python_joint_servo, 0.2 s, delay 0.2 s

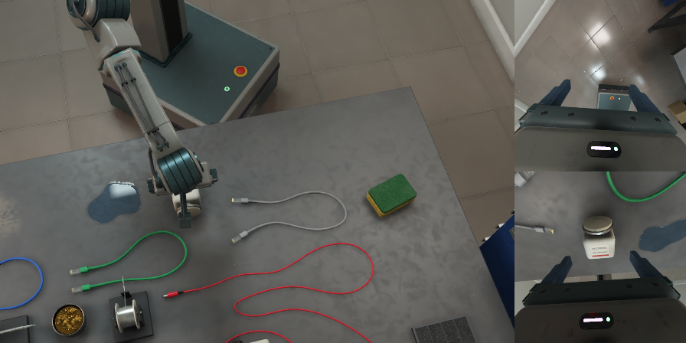R joints 25 40 43 43 -96 18, 474 -629 84, -24 25 -94, -72 -69 0, 110. L joints 44 0 62 0 -106 0, 724 239 246, 0 0 -100, 0 -100 0, 110. Torso joints 905. Camera 878 -1026 1230, -22 39 -89, 85 52 2
right.servo_j([0.432, 0.695, 0.756, 0.744, -1.677, 0.306])
right.gripper.move(0.110)
left.servo_j([0.768, 0.000, 1.088, -0.001, -1.856, 0.000])
left.gripper.move(0.110)
torso.move(0.905)

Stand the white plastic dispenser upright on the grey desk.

right.servo_j([0.489, 0.648, 0.574, 0.684, -1.566, 0.228])
right.gripper.move(0.079)
left.servo_j([0.769, 0.000, 1.087, -0.001, -1.855, 0.000])
